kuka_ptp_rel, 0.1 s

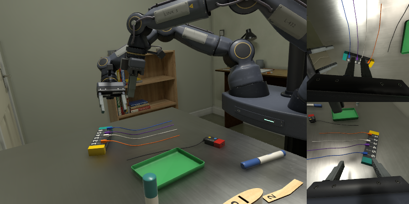R joints 25 57 3 53 26 74 58, 623 -284 83, 14 72 -68, 99 -6 14, 76. L joints -37 66 4 46 -25 68 35, 585 -162 164, 23 -10 -97, 18 98 -5, 15. Torso joints 538. Camera 810 555 329, -38 -89 -27, -91 41 -9

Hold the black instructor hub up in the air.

R: PTP_REL {A1 0.90, A2 1.65, A3 0.42, A4 -0.73, A5 2.53, A6 -1.79, A7 2.84}
